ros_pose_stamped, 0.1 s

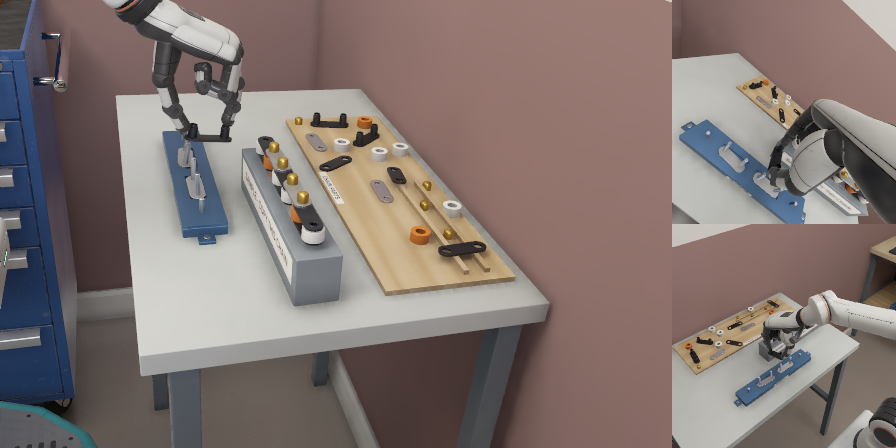R 501 78 971, 7 3 -100, 99 15 7, 30, tips 22 31 176, 21 101 178, 9 64 89, -14 61 80, -31 59 72. Base. Camera 373 -928 1392, 28 81 -51, 96 -28 8
pose: {position: {x: 0.5011, y: 0.0779, z: 0.9714}, orientation: {x: 0.650, y: 0.759, z: 0.033, w: 0.017}}
gripper: {position: 0.0297}
thumb: {thumb_x: 0.0220, thumb_y: 0.0314, thumb_z: 0.1762}
index: {index_x: 0.0214, index_y: 0.1005, index_z: 0.1783}
middle: {middle_x: 0.0092, middle_y: 0.0641, middle_z: 0.0890}
ring: {ring_x: -0.0142, ring_y: 0.0610, ring_z: 0.0796}
little: {little_x: -0.0314, little_y: 0.0593, little_z: 0.0722}
base: {forward: 0.0000, left: 0.0000, turn_left: 0.000}

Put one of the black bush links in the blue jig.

pose: {position: {x: 0.5017, y: 0.0729, z: 0.9713}, orientation: {x: 0.714, y: 0.699, z: 0.028, w: 0.025}}
gripper: {position: 0.0148}
thumb: {thumb_x: 0.0225, thumb_y: 0.0407, thumb_z: 0.1747}
index: {index_x: 0.0226, index_y: 0.0914, index_z: 0.1765}
middle: {middle_x: 0.0092, middle_y: 0.0639, middle_z: 0.0892}
ring: {ring_x: -0.0144, ring_y: 0.0607, ring_z: 0.0794}
little: {little_x: -0.0309, little_y: 0.0593, little_z: 0.0720}
base: {forward: 0.0001, left: 0.0001, turn_left: 0.000}
